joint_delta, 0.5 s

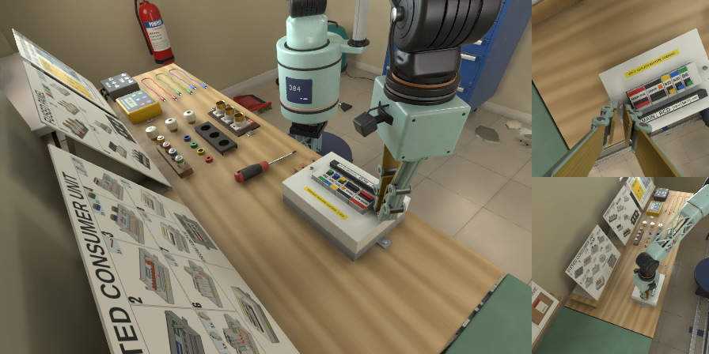R joints -30 50 72 0 57 -91, 857 470 93, 1 0 -100, -86 -51 -1, 13. Torso joints 41. Base. Camera 1275 465 534, -63 -39 -67, -44 89 -10

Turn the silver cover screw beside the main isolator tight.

R502499501505502402493
